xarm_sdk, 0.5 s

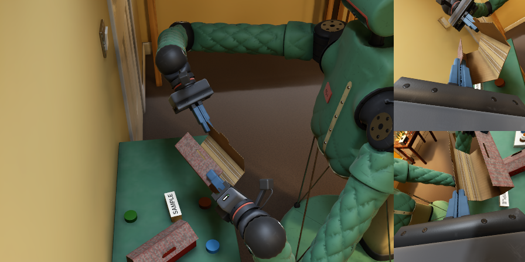R 576 146 218, -36 69 -63, 92 37 -11, 0. L 593 325 214, 37 -93 0, -53 -21 -82, 0. Camera 720 1082 1008, -9 -76 -65, -99 15 -3
right.set_servo_cartesian([575.5, 146.4, 217.7, -169.8, -50.4, 104.3])
right.set_gripper_position(2)
left.set_servo_cartesian([592.9, 324.5, 213.8, -89.7, -34.7, -158.7])
left.set_gripper_position(2)

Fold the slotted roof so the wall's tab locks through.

right.set_servo_cartesian([583.4, 149.9, 214.9, -142.2, -44.2, 84.1])
right.set_gripper_position(4)
left.set_servo_cartesian([569.4, 315.4, 259.2, -90.1, -11.5, -158.5])
